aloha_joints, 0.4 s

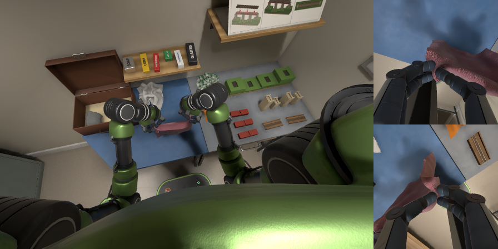R joints -12 -7 139 27 -99 147, 395 -104 235, 4 0 -100, -55 -83 -3, 0, tips 0 -7 141, 12 10 145, -12 9 144. L joints -18 -2 135 33 -104 138, 394 60 231, 4 0 -100, 25 -97 1, 0, tips 0 8 141, 12 -9 144, -12 -10 144. Torso joints 686. Base. Camera 91 -14 869, 40 -10 -91, -24 -97 0
[-0.312, -0.043, 2.350, 0.583, -1.807, 2.406, 0.00, 0.000, 0.008, 0.141, 0.012, -0.009, 0.144, -0.012, -0.010, 0.144, -0.214, -0.115, 2.435, 0.466, -1.720, 2.569, 0.00, 0.000, -0.007, 0.141, 0.012, 0.010, 0.145, -0.012, 0.009, 0.144, 0.686, 0.000, 0.000, 0.000]

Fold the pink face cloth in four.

[-0.312, 0.012, 2.403, 0.586, -1.891, 2.463, 0.00, 0.000, -0.010, 0.131, 0.012, 0.006, 0.137, -0.012, 0.005, 0.138, -0.222, -0.048, 2.483, 0.478, -1.821, 2.612, 0.00, 0.000, 0.011, 0.132, 0.012, -0.007, 0.136, -0.012, -0.006, 0.137, 0.686, 0.000, 0.000, 0.000]
